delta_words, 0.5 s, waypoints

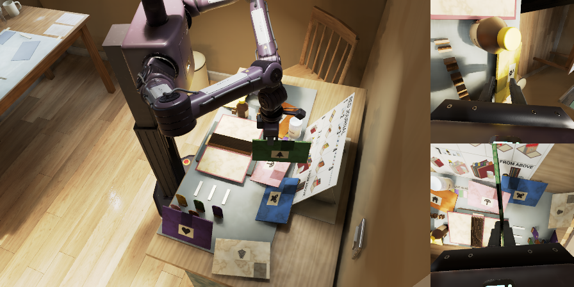R 94 898 695, 0 100 1, -13 1 -99, 5. L 44 1080 1135, -45 82 36, -71 -57 41, 29. Base. Camera 1185, -8 79 61, 99 10 0

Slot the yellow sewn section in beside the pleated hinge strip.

R right 0 tipaway 0 close 4 L left 4 down 15 away 5 tipaway 0 B500500500
